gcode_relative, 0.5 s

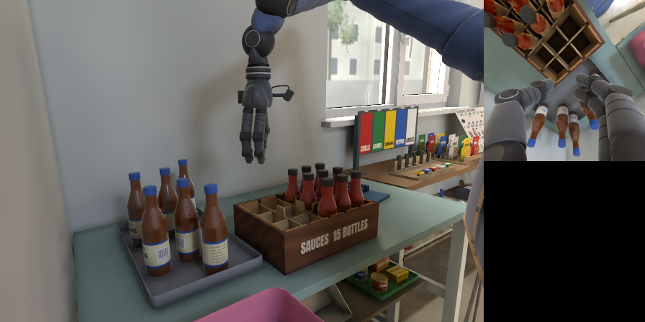R 607 -28 255, 3 1 -100, -26 97 0, 37, tips 0 -30 176, 15 29 178, -15 29 178. Base. Camera 261 600 387, 52 -83 -21, -85 -52 -4

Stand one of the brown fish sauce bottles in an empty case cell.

G91 G1 X23.8 Y107.4 Z7.1 A-0.4 B1.3 C-0.1 S37.0
